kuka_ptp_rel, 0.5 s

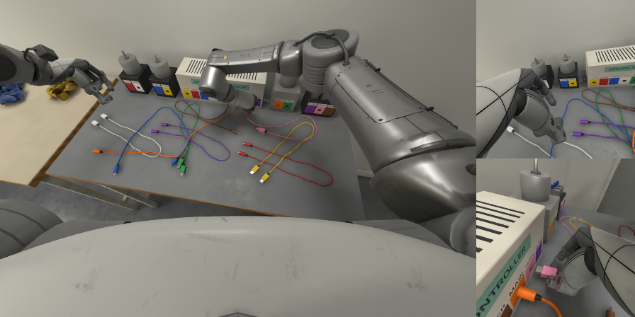R joints 86 15 -92 64 -115 105 -3, 659 -40 867, 41 -10 -91, -22 -98 0, 5, tips 16 34 134, 19 62 135, 7 49 68, -11 46 60. L joints 125 107 -136 115 -94 33 -126, 529 397 1047, 9 -33 -94, -96 -26 0, 13, tips 16 -30 122, 18 -72 123, 7 -47 80, -11 -43 71. Torso joints 713. Base. Head 0 62. Camera 120 3 1392, 47 0 -88, 0 -100 0

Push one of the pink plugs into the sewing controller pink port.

R: PTP_REL {A1 1.23, A2 1.80, A3 -1.21, A4 4.80, A5 0.01, A6 -1.27, A7 -0.60}
R: GRIP(0.0)
R: SET_thumb({thumb_x -0.1, thumb_y -1.1, thumb_z 1.5})
R: SET_index({index_x -0.7, index_y 1.0, index_z 0.5})
L: PTP_REL {A1 0.12, A2 0.11, A3 0.07, A4 0.06, A5 0.03, A6 0.19, A7 -0.04}
L: GRIP(13.8)
